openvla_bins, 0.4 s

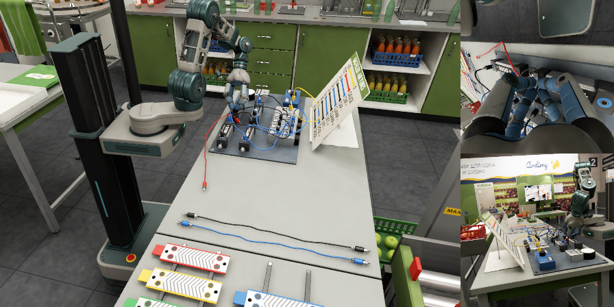R 21 -206 1406, -13 99 4, 83 9 54, 11, tips 0 -15 157, 14 0 156, 0 14 156, -14 0 156. Base. Camera 1584, -1 -81 -59

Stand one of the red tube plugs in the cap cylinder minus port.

131 120 128 132 128 128 24 128 126 128 130 128 128 128 130 128 126 128 128 128 128 128
